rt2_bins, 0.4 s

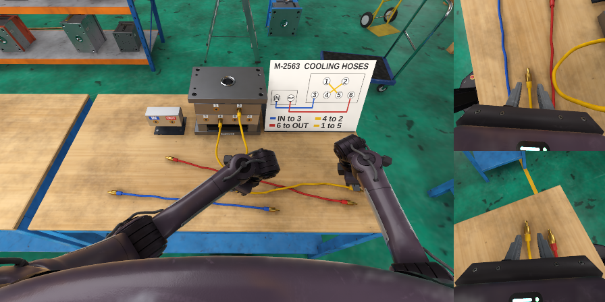R 445 -470 881, -15 -49 -86, -96 29 0, 32. L 438 -22 889, 14 41 -90, 95 -32 0, 32. Base. Head 0 56. Camera 126 -3 1568, 56 0 -83, 0 -100 0

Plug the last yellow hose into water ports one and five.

0 128 128 128 128 128 128 182 127 127 122 128 129 148 181 128 128 128 128 128
